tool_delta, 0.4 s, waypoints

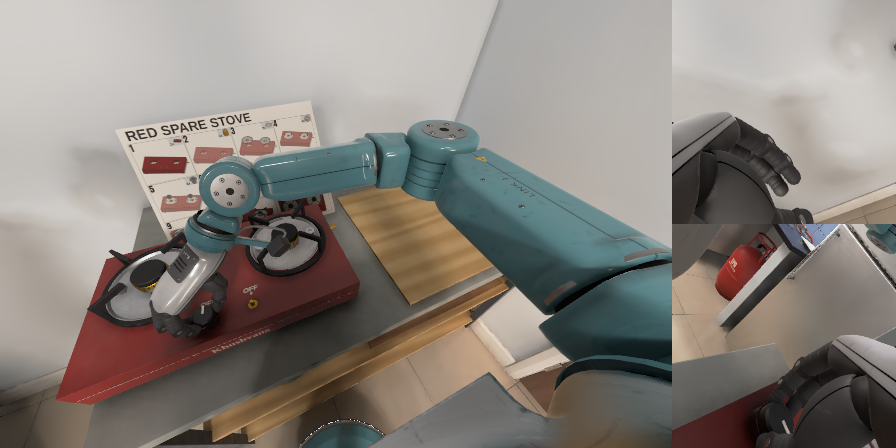R -210 357 146, -11 99 -1, -65 -8 -75, 23, tips 15 28 123, 23 67 125, 5 67 125. L -652 269 122, 0 100 0, 65 0 -76, 22, tips 15 -28 124, 23 -65 125, 7 -65 125. Base. Head -23 46. Camera 1276, 0 72 70, 100 0 0

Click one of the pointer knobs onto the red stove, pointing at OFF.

R498500496501501500485t505538482i498481493m500479490 L500499500500500500501t500500500i500500500m500500500 B500500500 E501500
